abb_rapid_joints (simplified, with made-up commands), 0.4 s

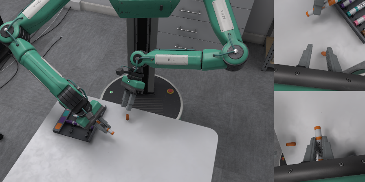R joints 54 49 -76 96 -91 50 -11, 587 -171 64, 12 57 -81, 74 -59 -31, 13. L joints 65 15 -103 112 19 -75 47, 489 -87 86, 59 -28 -76, -76 -52 -40, 32. Torso joints 657. Base. Camera 1247 -63 1026, -67 2 -74, 2 100 0
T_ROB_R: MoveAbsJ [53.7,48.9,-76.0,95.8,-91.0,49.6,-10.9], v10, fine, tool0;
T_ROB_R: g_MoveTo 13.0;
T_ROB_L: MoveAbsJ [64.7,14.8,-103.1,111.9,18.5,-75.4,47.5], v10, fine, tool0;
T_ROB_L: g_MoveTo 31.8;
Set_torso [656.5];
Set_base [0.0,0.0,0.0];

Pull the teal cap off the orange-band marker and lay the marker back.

T_ROB_R: MoveAbsJ [57.8,35.4,-77.5,90.3,-93.5,56.1,25.3], v300, fine, tool0;
T_ROB_R: g_MoveTo 0.0;
T_ROB_L: MoveAbsJ [74.8,9.3,-111.3,113.1,21.4,-80.4,30.3], v150, fine, tool0;
